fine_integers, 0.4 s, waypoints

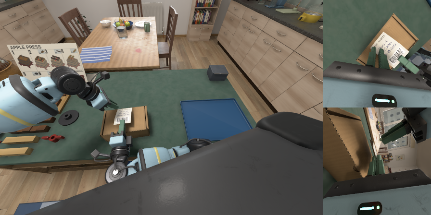R 465 69 133, 98 -17 -8, 8 -2 100, 0. L 552 87 165, 13 -36 -92, -95 -30 -2, 10. Base. Head -19 54. Camera 185 -24 576, 56 -19 -81, -32 -95 0
46452,6936,13338,13546,11356,10522,10,55236,8711,16468,23233,-17126,4729,972,0,0,0,-3306,9410

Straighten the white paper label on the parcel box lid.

46140,6926,10755,14180,11894,10182,0,54075,5511,12764,23298,-17058,4739,986,-10,-17,0,-3283,9406
